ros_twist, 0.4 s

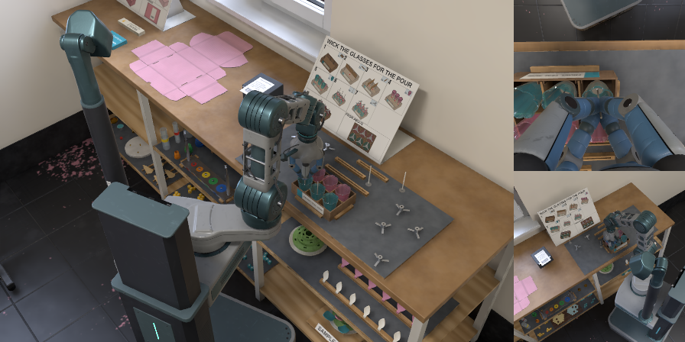R 408 -159 95, 1 3 -100, 92 38 2, 0, tips 0 -7 158, 8 0 159, 0 9 158, -8 0 158. Base. Camera -783 -666 1385, 62 35 -70, 46 -89 -4

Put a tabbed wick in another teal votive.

twist: {linear: {x: 0.000, y: 0.000, z: -0.004}, angular: {x: 0.00, y: 0.00, z: 0.00}}
gripper: {position: 0.002}
thumb: {thumb_x: 0.003, thumb_y: -0.034, thumb_z: 0.014}
index: {index_x: 0.054, index_y: -0.005, index_z: 0.025}
middle: {middle_x: 0.005, middle_y: 0.051, middle_z: 0.024}
ring: {ring_x: -0.046, ring_y: -0.005, ring_z: 0.023}
cmd_vel: {linear: {x: 0.000, y: 0.000}, angular: {z: 0.000}}
